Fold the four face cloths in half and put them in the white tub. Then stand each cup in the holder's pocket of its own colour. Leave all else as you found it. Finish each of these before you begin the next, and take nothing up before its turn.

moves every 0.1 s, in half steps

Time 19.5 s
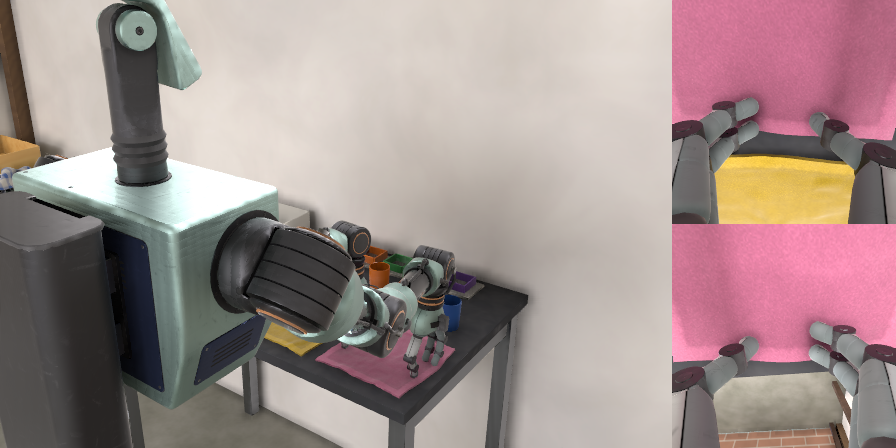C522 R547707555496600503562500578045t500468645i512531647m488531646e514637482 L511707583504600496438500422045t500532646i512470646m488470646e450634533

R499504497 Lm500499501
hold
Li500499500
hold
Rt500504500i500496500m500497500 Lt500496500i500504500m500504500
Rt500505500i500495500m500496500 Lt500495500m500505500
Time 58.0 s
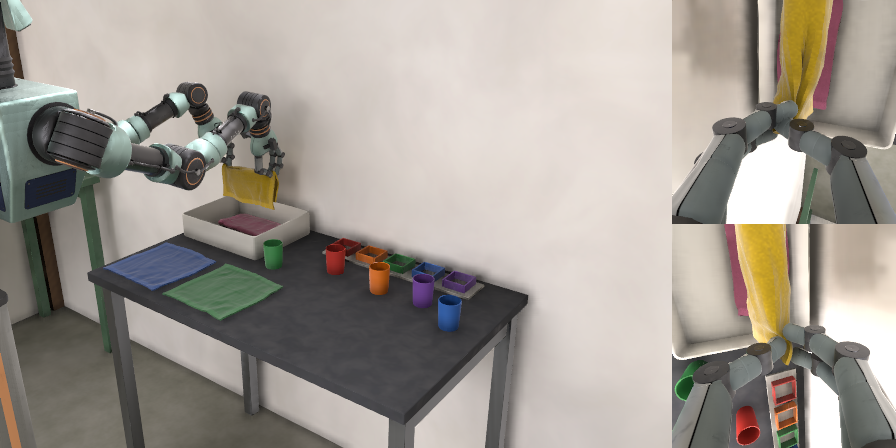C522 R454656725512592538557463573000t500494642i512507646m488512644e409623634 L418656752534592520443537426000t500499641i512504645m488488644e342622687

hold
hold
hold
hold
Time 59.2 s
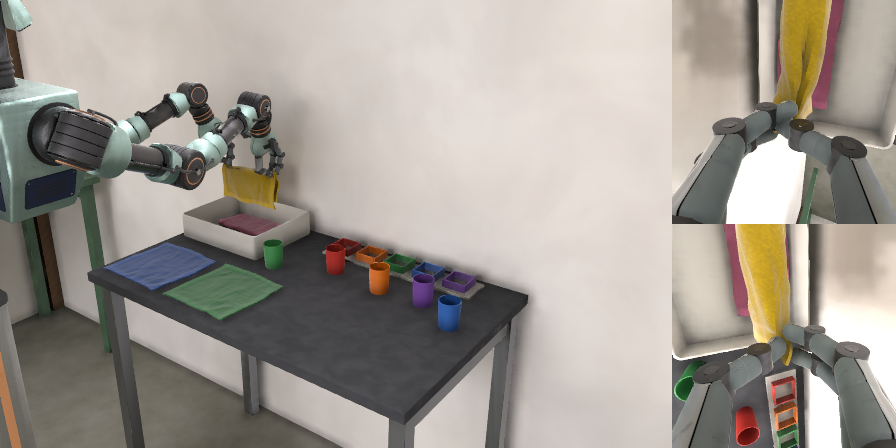C522 R454656724512592538557463573000t500494642i512507646m488512644e409623635 L418656752534592520443537427000t500499641i512504645m488488644e342622687

hold
hold
hold
R501498503503500497500 L499500504503500497500
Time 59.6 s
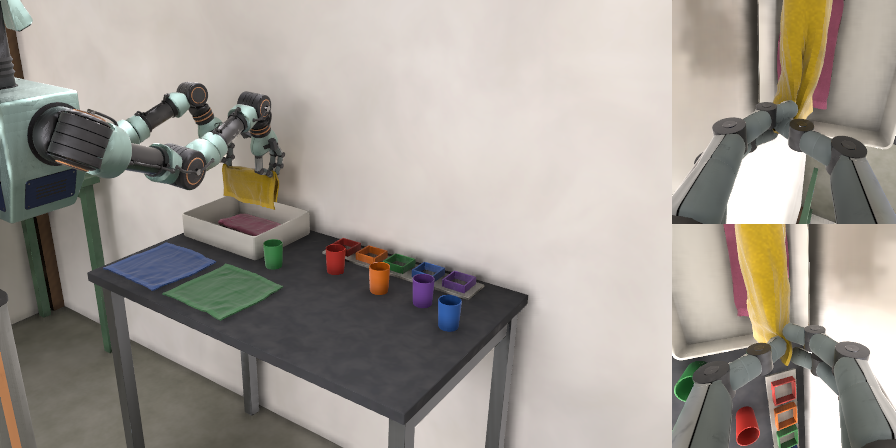C522 R454656724512592538557463573000t500494642i512507646m488512644e409623635 L418656752534592520443537427000t500499641i512504645m488488644e342622687

R503500510506500496500 L503502510506500496500
R505504515508500495500 L503504514508500495500
R506504517510500491500 L505502519512500492500
R507508520512500490500 L505508521512498490500
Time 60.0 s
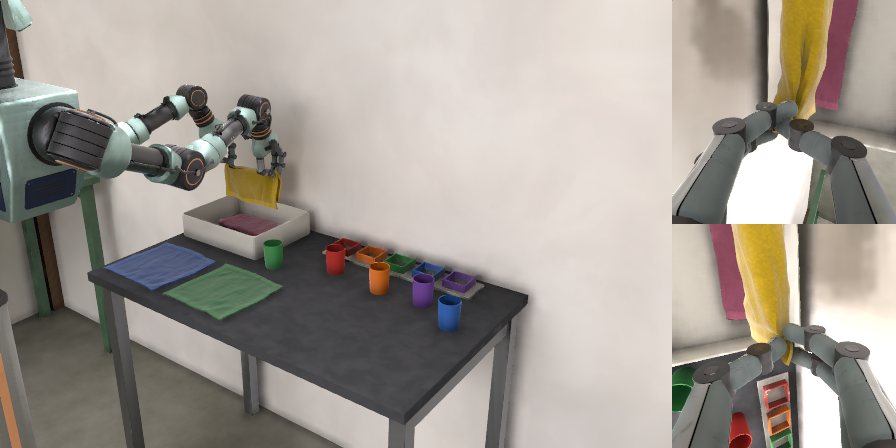C522 R455657728515589542555457571000t500494642i512507646m488512644e409623634 L419657755537589525445543429000t500499641i512504645m488488644e341624687

R508510523515500489500 L506510524515498489500
R510514523515498489500 L508514524515500489500
R510516523516498487500 L508514523518500488500
R509516521518500488500 L507518520518500488500
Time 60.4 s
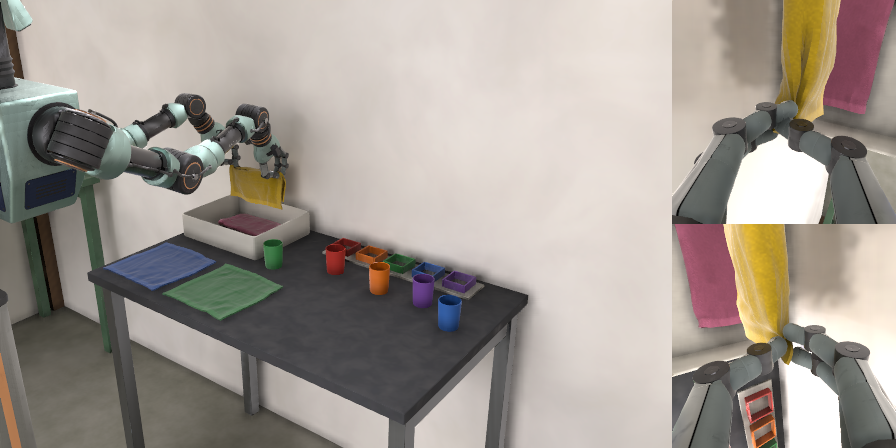C522 R458660734522583552550445566000t500494642i512507647m488512644e407626634 L422660761545582535449555434000t500499641i512504645m488488644e339627686

R508518518518500488500 L507518520518500488500
R509520516516500487500 L508520518518498488500
R509522514516500487500m500484493 L508522514515498489500
R510526512515500489500 L508526512512500490500
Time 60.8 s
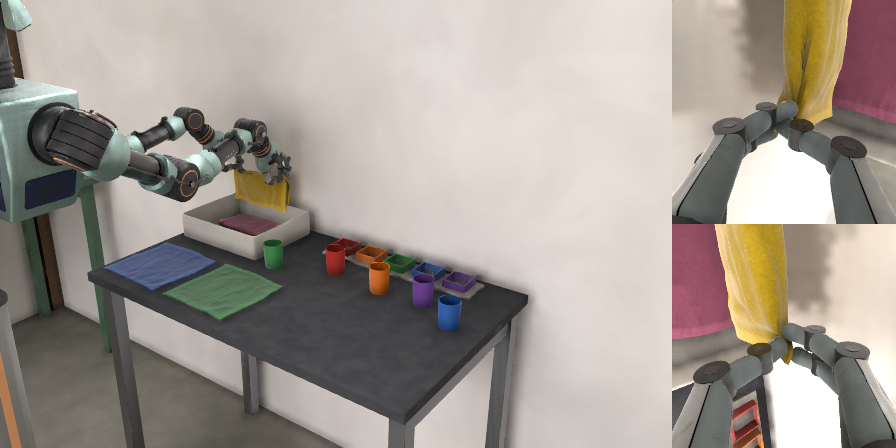C522 R460665738529574561545433559000t500495642i512507647m488512644e405630632 L424665765551574545455567441000t500499641i512504645m488488644e338632683

R511528511512500492500 L509526514512500490500
R509530510512500492500i500474486 L508532512512500492500
R507530509512500492500 L505532508512500492500
R504534506510500491500 L504532506512500492500
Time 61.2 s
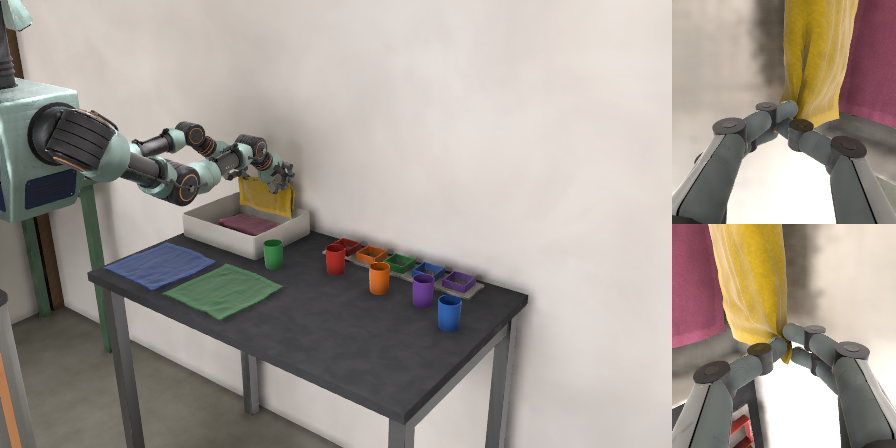C522 R463672741533566567540426553000t500495642i512507647m488512645e405631631 L426671769556566551460575447000t500499641i512504645m488488644e336634683

R504530501510500491500 L503532503511500494500
R500532496 L498532499506500496500
R495532492 L492532493
R492528488499500502500 L490528488499500502500
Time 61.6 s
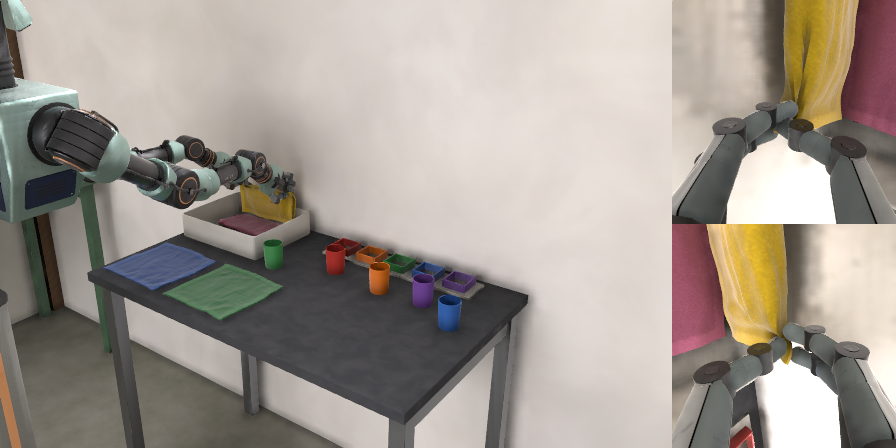C522 R463679742536562570537422550000t500495642i512507647m488512645e405633630 L427679769558562554462578450000t500499640i512504645m488488644e335636682

R488526482497500503500 L488526482497500503500
R485520477494500504500 L485520479494500504500
R482518474492500505500 L480520475493500506500
R480516473492502505500 L480516475493498508500
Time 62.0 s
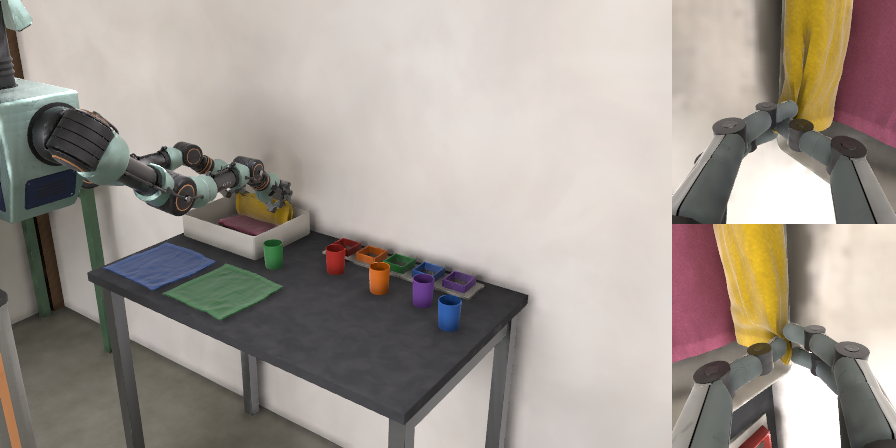C522 R460684738534566567540425553000t500495642i512507647m488512645e403637628 L424684765556565551460575448000t500499641i512504645m488488644e334639680

R480518473492502505500 L480518475491498507500
R483518476492500505500 L483516478491500507500
R483520476489500506500 L481522478493500508500
R483518478491500507500 L483518478493500508500
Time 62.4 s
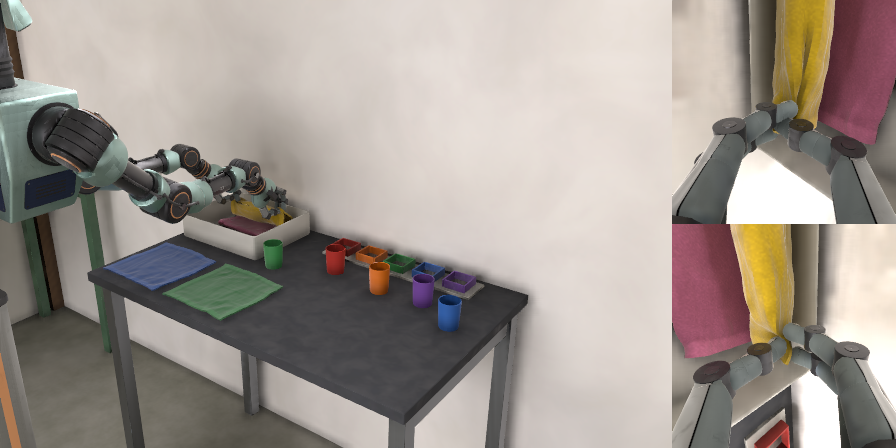C522 R457689733531571562543431558000t500494642i512507647m488512645e401640626 L420689761552571547457569443000t500499641i512504645m488488644e333642677

R481520476491502507500 L481522476491498507500
R483520476490502505500 L483518478493498508500
R483520476490502505500 L483520478493498508500
R483520476490500505500 L483520478491500507500
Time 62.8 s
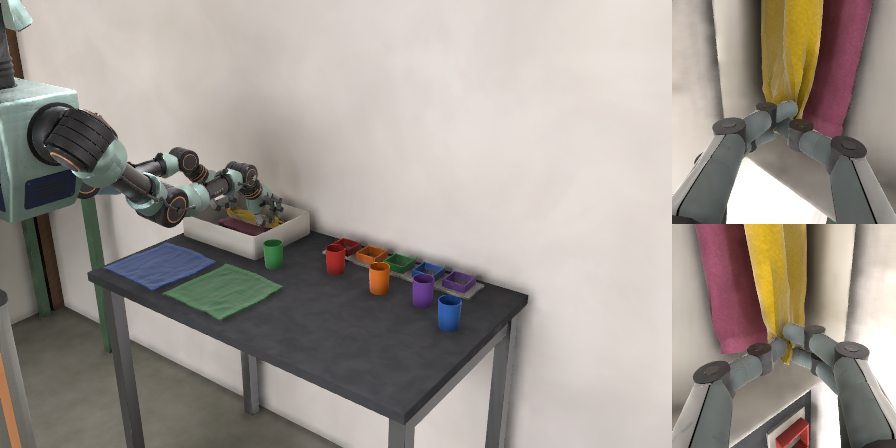C522 R453694729529577557547437562000t500494642i512507647m488512645e399642625 L417694756547577543453563438000t500499641i512504645m488488644e332644675

R485520477489500506500 L483520478493500508500
R485518479491502507500 L483518478492498510500
R485516479492502505500 L485516479492498510500
R486512480490500505500 L486512482493500508500
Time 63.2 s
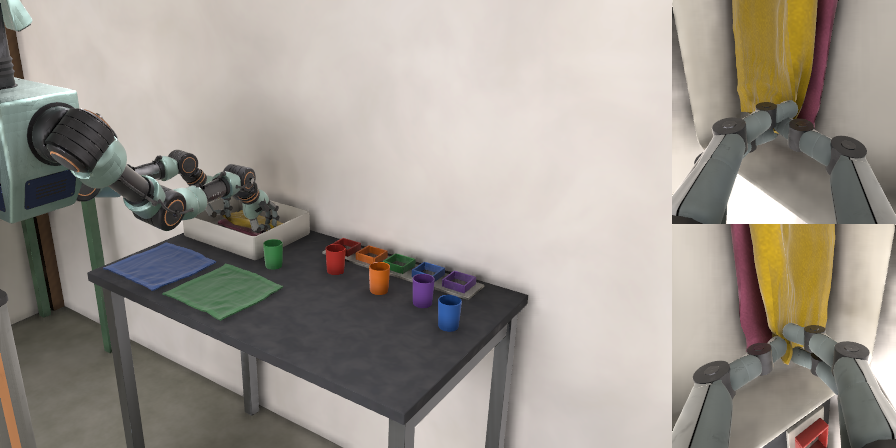C522 R450698724526582551550444566000t500494642i512507647m488512645e397644624 L414698752542582539450556434000t500499641i512504645m488488644e332645673

R486510480490500505500 L486512482493500506500
R489508483492502505500 L487510484493498506500
R491508486494502504500 L488508487493498506500
R492506488495500502500t500523486 L492504488496500505500
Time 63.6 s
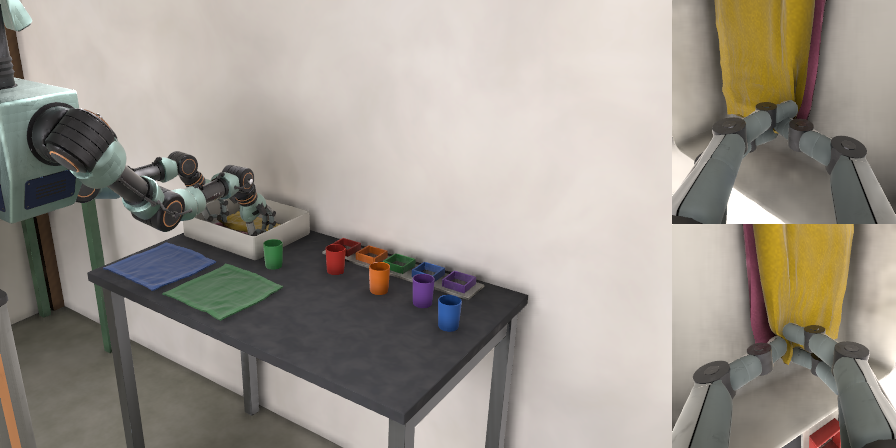C522 R447701721523586546552450569000t500494642i512507647m488512645e397644624 L411701749538586535448551431000t500499641i512503645m488488644e332646673

R494504489495500502500 L493504491497500503500
R497500492 L494502493
R497498497 L495500496499500502500
hold
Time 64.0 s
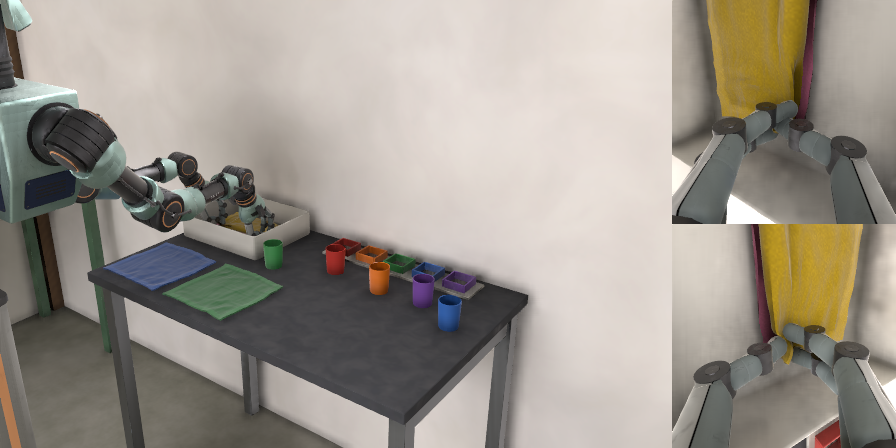C522 R446702720522587544553452570000t500494642i512507647m488512645e396644624 L410702747536587533447549430000t500499641i512503645m488488644e332646672

hold
R501496498t500522486 L498496499i500519488
Rt500512493i500485492m500492496 Lt500493495i500507494m500507497
R499494497t500491501i500507498m500507500 L498494499t500515503i500484501m500493502
R499492497t500476503i500522500m500517502 L498492499t500527505i500471502m500483503
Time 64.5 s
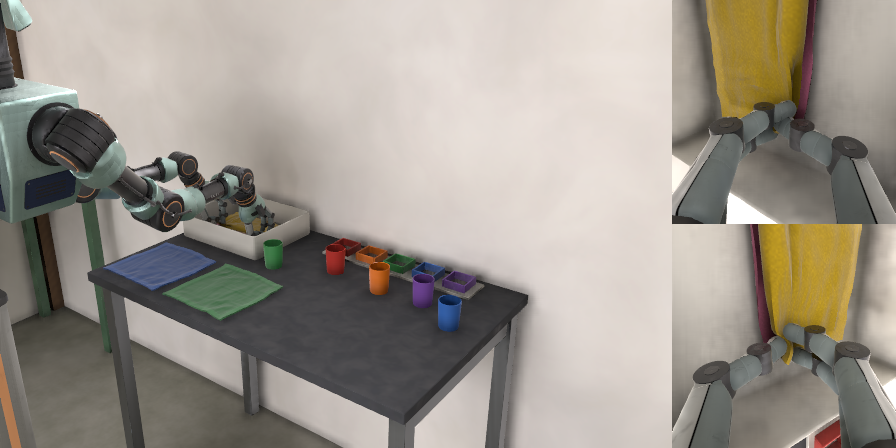C522 R446702720522587544553452570001t500493642i512508646m488514644e396644624 L410702747536587533447548430000t500501640i512501644m488487644e332646672

R499492497t500472504i500524500m500519502 L498490499t500528505i500472502m500480503
R499490497i500519501m500513502 L499490497t500524503i500475501
R497488497t500492500i500508500 L499488497t500512500i500487500m500494500
R496486499t500499500i500502500m500501500 L499486497t500505500i500494500m500499500
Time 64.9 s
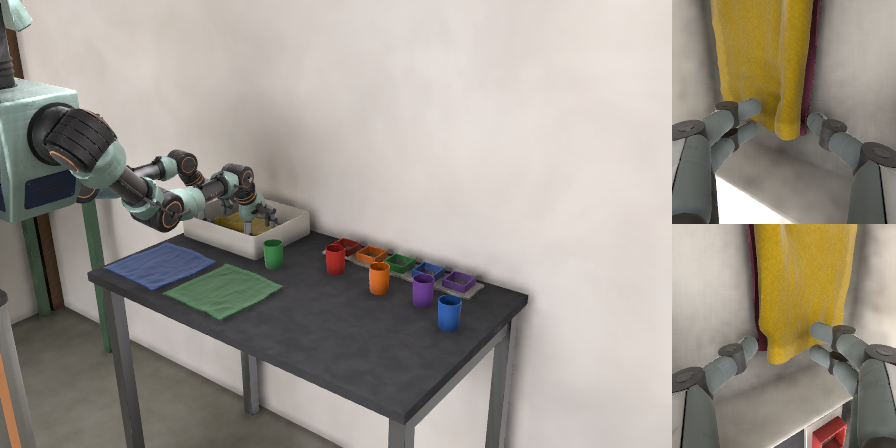C522 R447700720522587544553452570047t500467646i512531647m488531647e396644624 L410700747536587533447549430045t500531645i512470646m488469647e332646672

R498484499 L499484497
R498482499 L499482497
R499476497 L499478497
R499472497 L499474497
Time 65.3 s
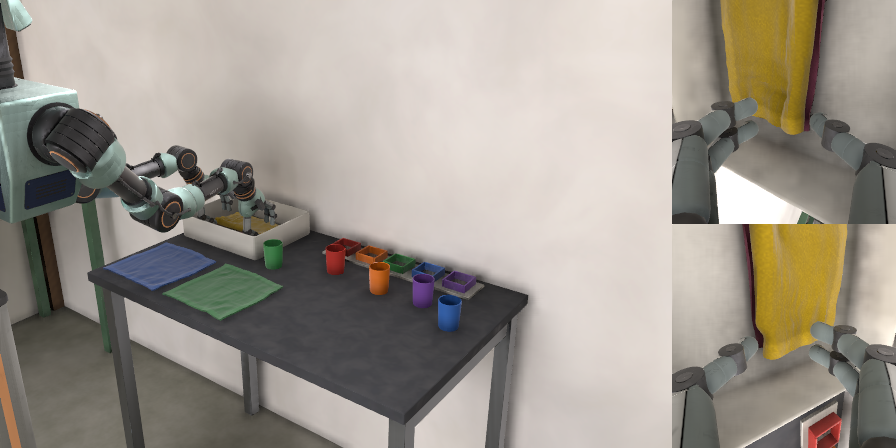C522 R446697720522587544553452570046t500468646i512531647m488531647e396644624 L410697747536587533447548430046t500532645i512469646m488469647e332646672

R499470497 L498468499
R499470497 L498470499
R499480497 L498478499
L499492497
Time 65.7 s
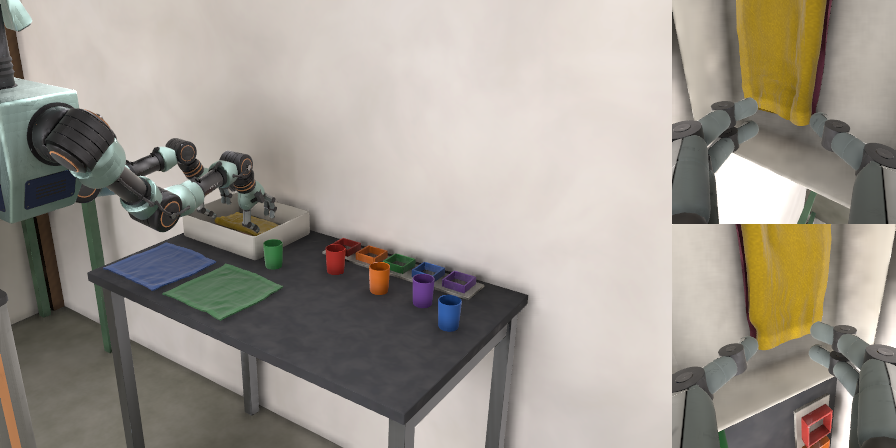C522 R446691720522587544553452570046t500468646i512531647m488531647e395644624 L410692747536587533447549430046t500532645i512469646m488469647e332646672

hold
hold
R497478492495500502500 L497478492494500504500
R492458486489500506500 L493458484488500508500
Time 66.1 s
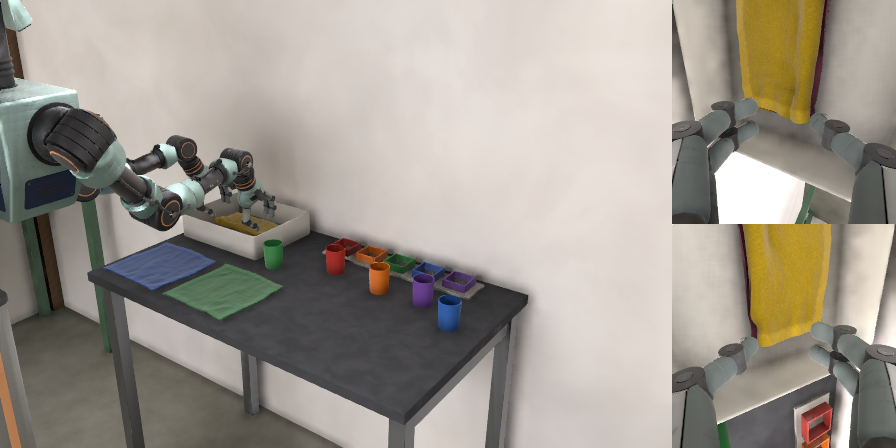C522 R446689719521589541554454571046t500468646i512531647m488531647e395644624 L410689747534589531446546429046t500532645i512469646m488469647e333645672

R488446480485500511500 L489448479486500509500
R486452475482500514500 L486452475484500513500
R485466473479502515500 L485464473481500516500
R482480469476502517500 L484480470478502519500
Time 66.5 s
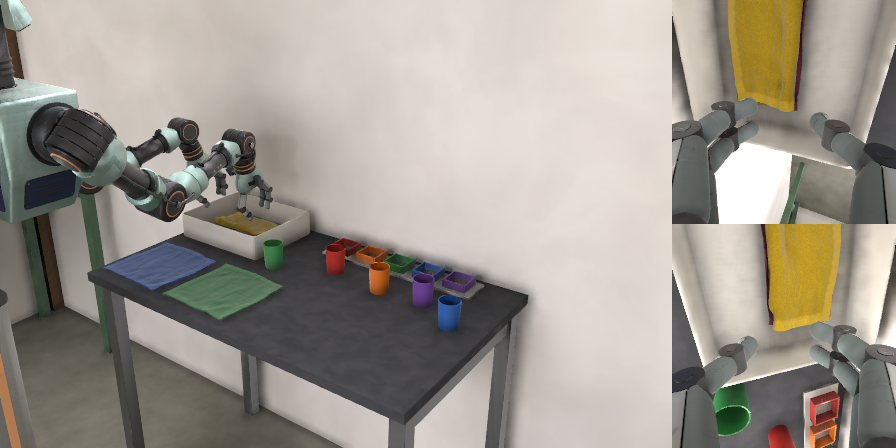C522 R443681714512595529558470576046t500468646i512531647m488531647e398639628 L407681741525595519442531424046t500532645i512469646m488469647e336641674

R481490467476502517500 L482490469477502521500
R477492465476504517500 L480492469478502519500
R476494463476504517500 L478494468479502520500
R475494465477504515500 L477494470480502518500
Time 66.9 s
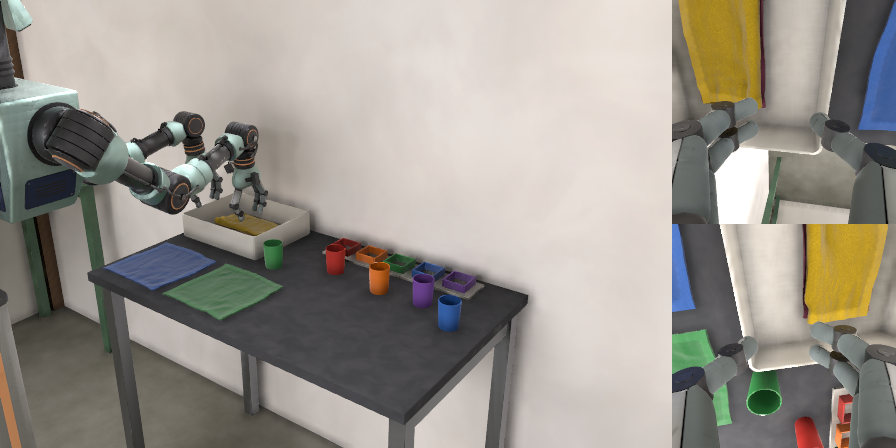C522 R438680706500599512562491578046t500468646i512531647m488531647e400636630 L403680735511599504438509422046t500532645i512469646m488469647e339636678

R480496469482502512500 L483494472483502515500
R483496478488502508500 L486498480490502509500
R491498486 L492498488494502504500
R494498493497500501500 L496498494
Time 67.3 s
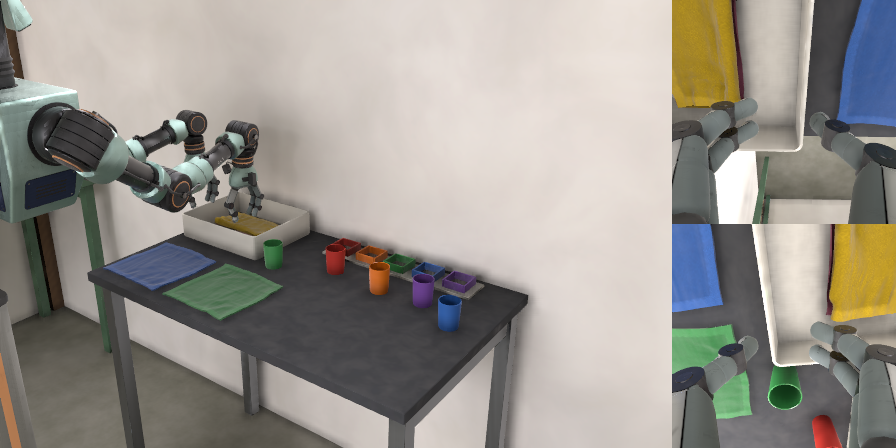C522 R436680702496600504564500577046t500468646i512531647m488531647e401635630 L400680731505600496437500423046t500532645i512469646m488469647e340634679

hold
hold
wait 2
B498498500
B493492500
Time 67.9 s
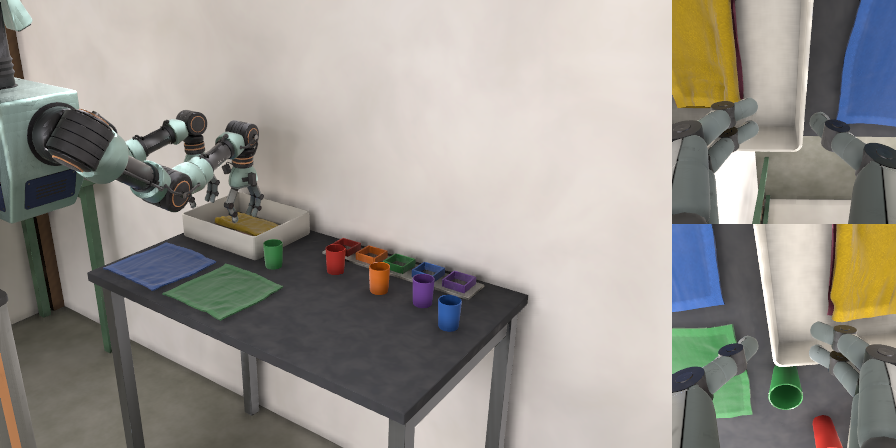C522 R435680702495600504563500577046t500468646i512531647m488531647e401635630 L400680731505600496437500423046t500532645i512469646m488469647e340634679

B485483501
B476473501
B468465501
B463459501
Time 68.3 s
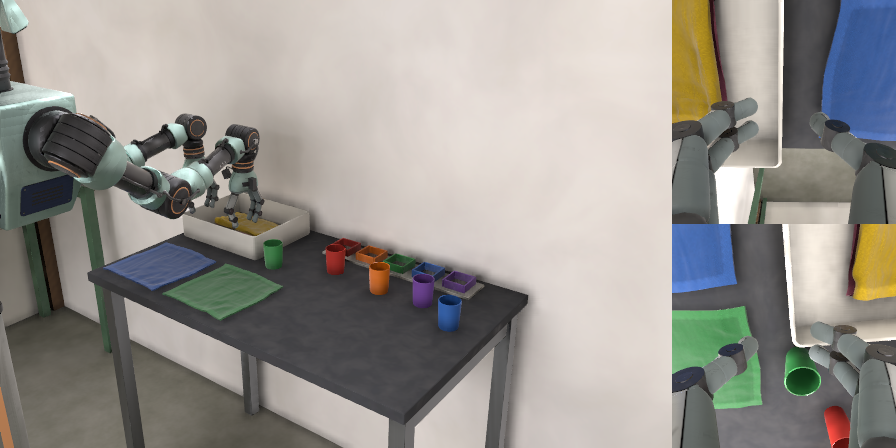C522 R437680690496600504563500577046t500468646i512531647m488531647e403635617 L402680718505600496437500422046t500532645i512469646m488469647e342634665

B459454501
B457452501
B456451501
B456452501
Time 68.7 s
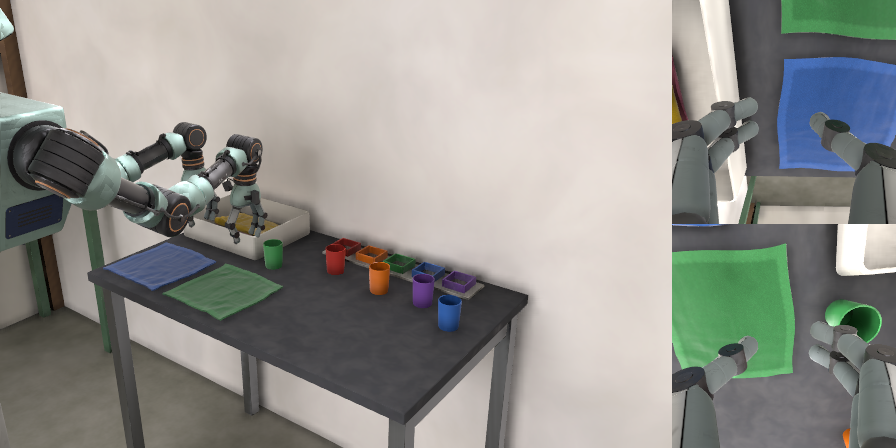C522 R442680663495600504563500578046t500468646i512531647m488531647e408635591 L407680691505600496437500422046t500532645i512469646m488469647e346634639

B459454501
B462458501
B468463501
B475472500
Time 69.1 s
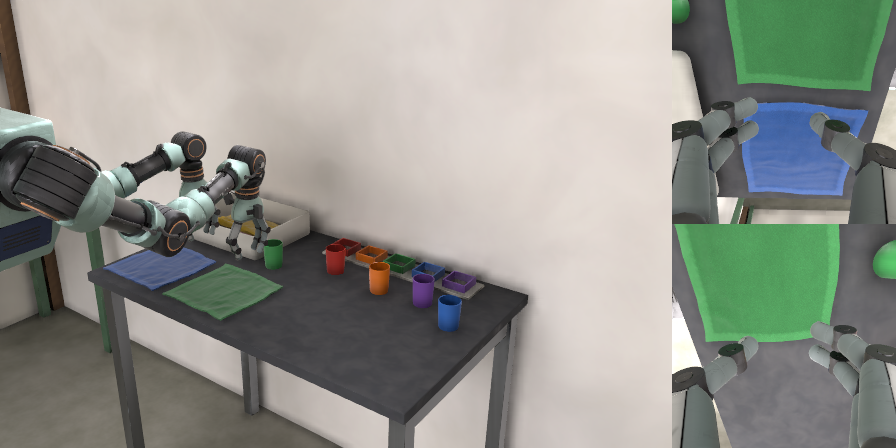C522 R447679638495600504563500578046t500468646i512531647m488531647e412635567 L411679667505600497437501422046t500532645i512469646m488469647e351633615

B482480500
B491490500
hold
hold
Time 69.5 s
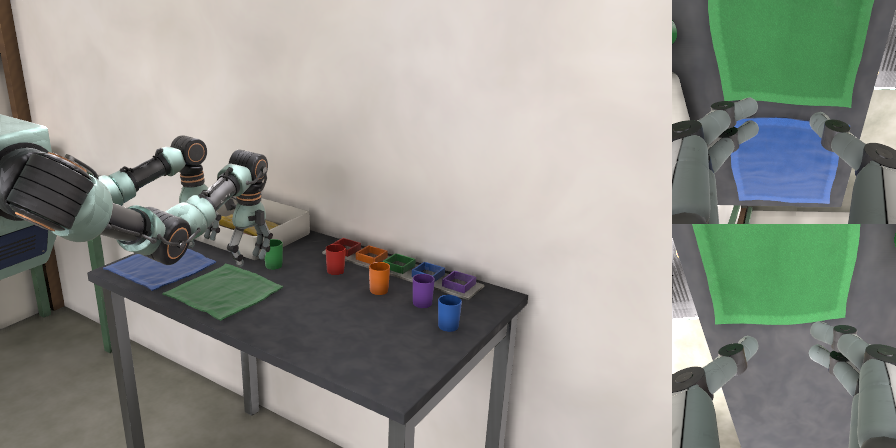C522 R448679631495600504563500578046t500468646i512531647m488531647e414634560 L413679660505600497437501422046t500532645i512469646m488469647e352633608

hold
hold
hold
hold
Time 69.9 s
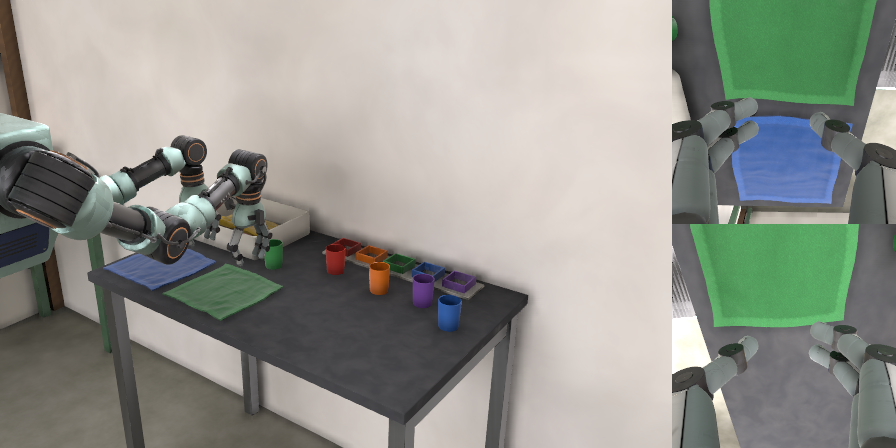C522 R448680632495600504563500578046t500468646i512531647m488531647e414635560 L413680661505600496437500422046t500532645i512469646m488469647e352634608

hold
hold
R500498500
hold
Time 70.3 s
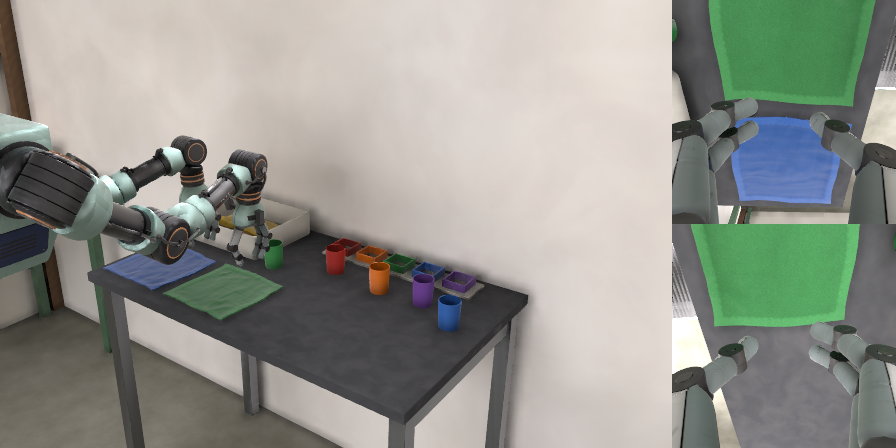C522 R448680632495600504563500578046t500468646i512531647m488531647e414635560 L413680661505600496437500422046t500532645i512469646m488469647e352634608

R497498497 L497498497
R497508497 L497508497
R497518497 L499518497
R497530497 L499530497
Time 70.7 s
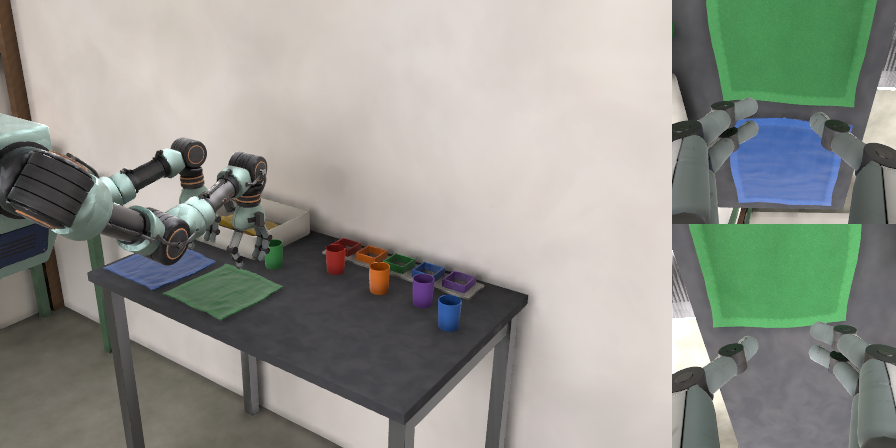C522 R448682632495600504563500578046t500468646i512531647m488531647e414635560 L413682660505600496437500422046t500532645i512469646m488469647e352634608

R497538497 L499538497
R497542497 L497542497500502500500
R497542497500502500500 L497542497
R497542497 L499540497502502501500
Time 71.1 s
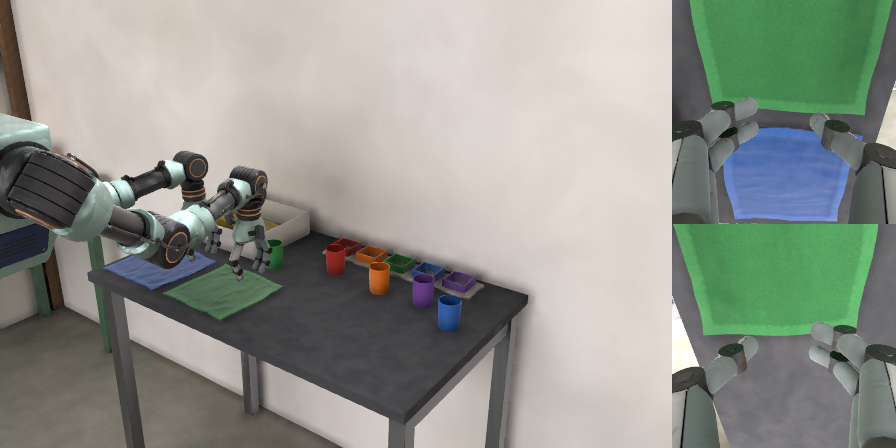C522 R447691632495600504563500578046t500468646i512531647m488531647e414636559 L413691660505600496437500423046t500532645i512469646m488469647e351635608

R497540497 L499540497
R497538497 L499538497
R497536497 L496536499
R499530497501500498500 L498530499500500500500
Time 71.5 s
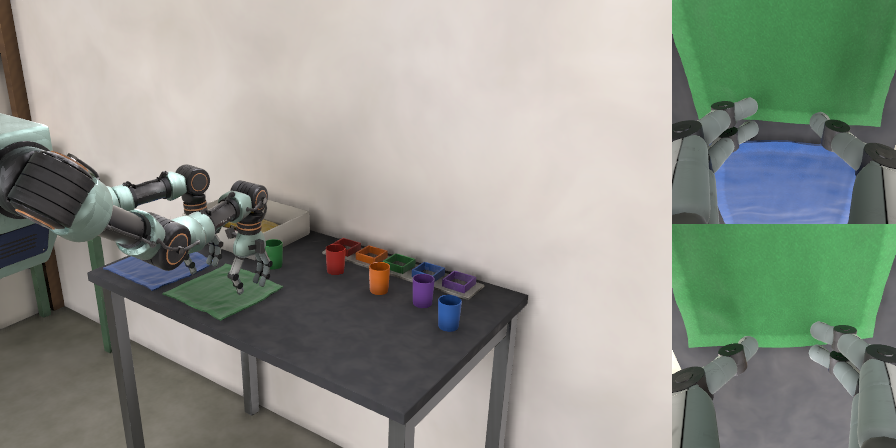C522 R447700632495600503563500577046t500468646i512531647m488531647e414637558 L413700660504600497436500423046t500532645i512469646m488469647e351635608

R499526497 L498526499
R499524497 L497524497
R499524497 L497524497
R499518497 L499516497
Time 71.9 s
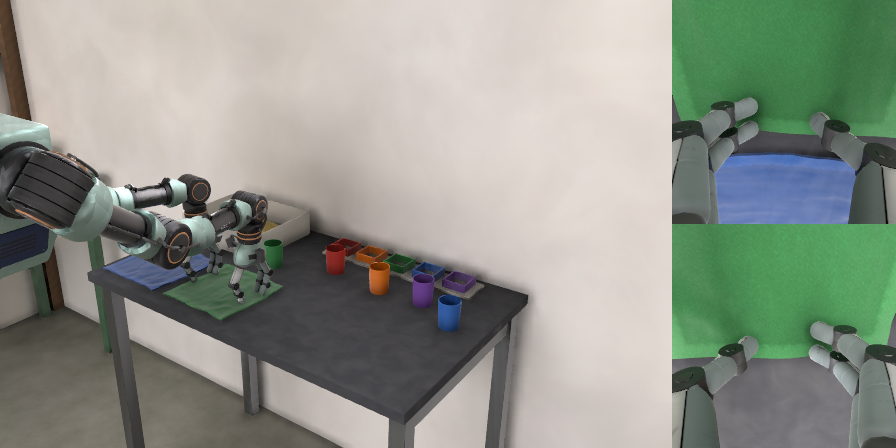C522 R447706632496600504563500577046t500468646i512531647m488531647e415636558 L413706660504600497436500423046t500532645i512469646m488469647e351633610

R499510497 L499508497
hold
hold
L497502497
Rt500501500
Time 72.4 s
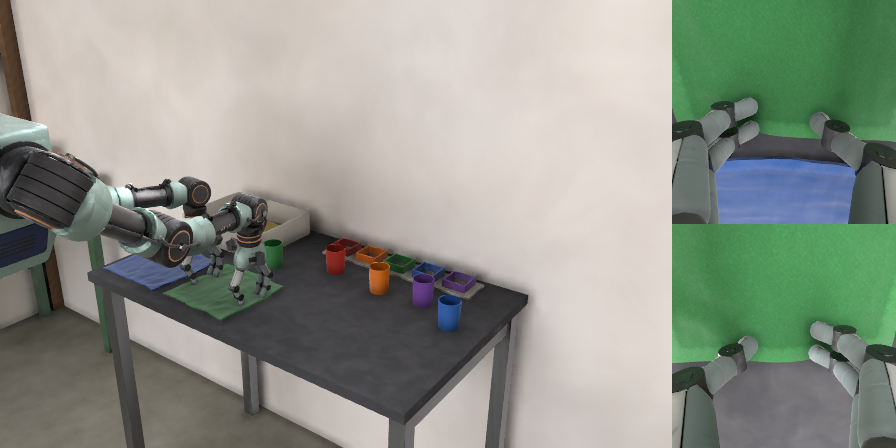C522 R447707632496600504563500577046t500467646i512531647m488530646e415636559 L413707660504600497436500423046t500532645i512469646m488470646e351632611

Rt500505500i500496500m500497501 Lt500496500i500504500m500503500
Ri500495500m500496500 Lm500504500
Rt500505500i500495500m500495500 Lt500495500i500504500
Rt500506500i500495500m500495500 Lt500495500i500504500m500505500
R498502495i500495500m500495500 Li500504500
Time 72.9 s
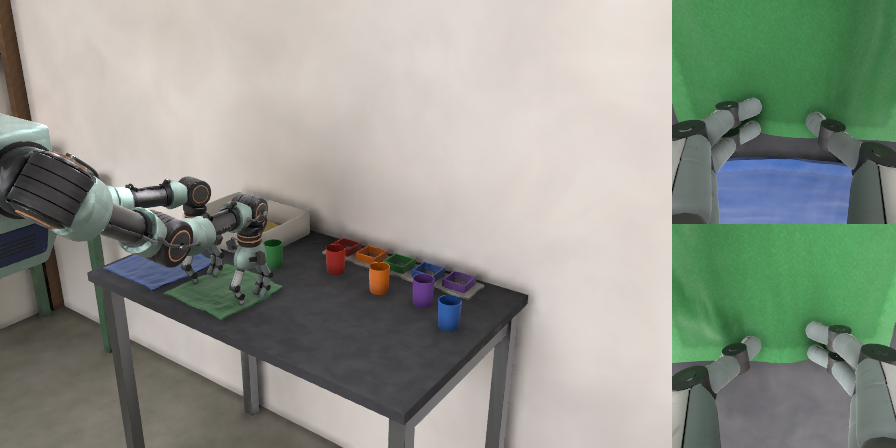C522 R447707632496600504563499577040t500471646i512527647m488529647e415636559 L413707661505600497436501423039t500528645i512473646m488471646e351632611

Rt500506500i500495500m500495500 Lt500495500i500504500
Rt500506500i500495500m500494500 Lt500495500i500504500m500500501
Rt500507500i500495500 Lt500495500i500504500m500499500
Rt500507499i500494499m500494499 Lt500495500i500504500
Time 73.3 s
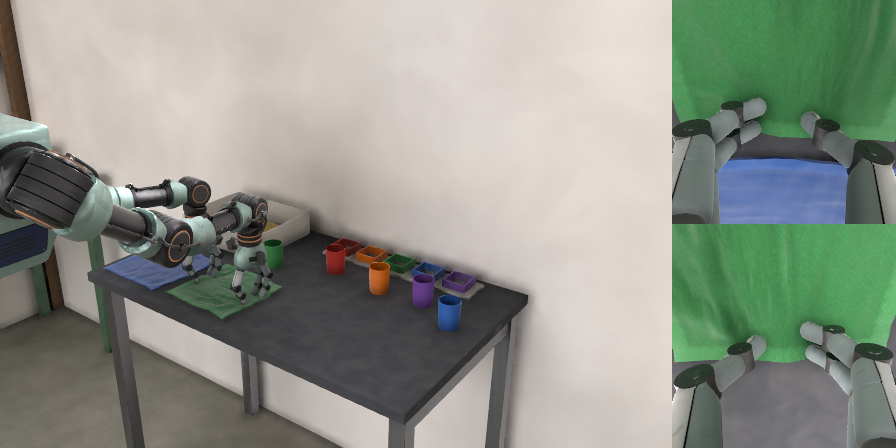C522 R447706632496600504563499577032t500476646i512522647m488527647e415636559 L413707661505600497436501423032t500523646i512477646m488471647e351632611

Rt500507499i500494500m500493499 Lt500495500i500505500
Rt500507499i500495500 Lt500495500
Rt500507499i500495500 Lt500494500i500505500
Rt500506500i500495500m500494500 Lt500494499i500505500
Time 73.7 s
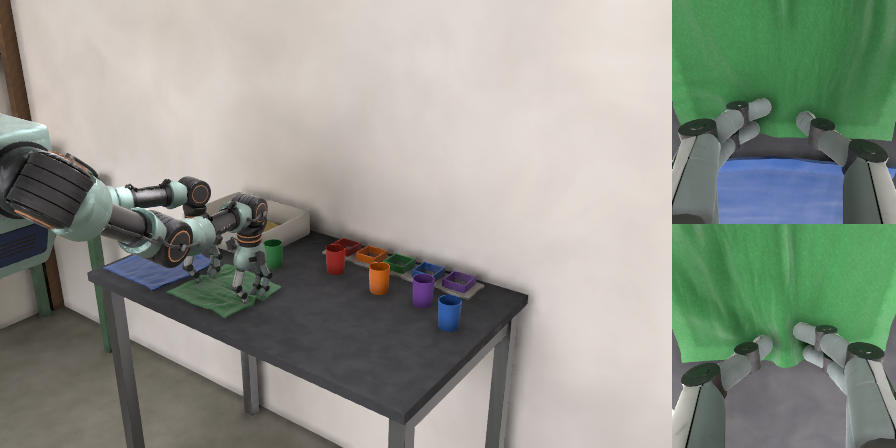C522 R447707632496600504563499577021t500482646i512516647m488525647e415636559 L413707660504600497436500423027t500519646i512481647m488470646e351632611

Rt500506500i500495500 Lt500493499i500505500
Rt500506500i500494500m500498500 Lt500494499i500505500
Rt500507499i500494499m500499499 Lt500494500i500505500
Rt500507499i500494499 Lt500495500i500505500
